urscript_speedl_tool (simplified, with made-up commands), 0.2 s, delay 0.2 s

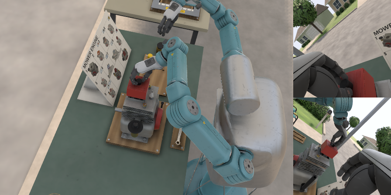R 179 1041 1135, -21 94 -27, -56 -34 -76, 31, tips 15 24 124, 21 70 125, 4 70 125. L 64 1071 865, -15 99 -4, 94 15 31, 18, tips 15 -32 124, 21 -65 125, 4 -65 125. Base. Camera 2169, 7 81 58, 100 -9 0

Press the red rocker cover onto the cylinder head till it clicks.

right: speedl(in_tool([0.000, 0.000, 0.000, 0.00, 0.00, 0.00]), a=5)
right: rq_move(174)
right: set_thumb([0.000, 0.000, 0.000])
right: set_index([0.000, 0.000, 0.000])
right: set_middle([0.000, 0.000, 0.000])
left: speedl(in_tool([0.000, 0.006, 0.035, 0.00, 0.00, 0.00]), a=5)
left: rq_move(246)
left: set_thumb([0.000, 0.000, 0.000])
left: set_index([-0.001, 0.004, -0.006])
left: set_middle([0.003, 0.005, -0.003])
set_base([0.000, 0.000, 0.00])
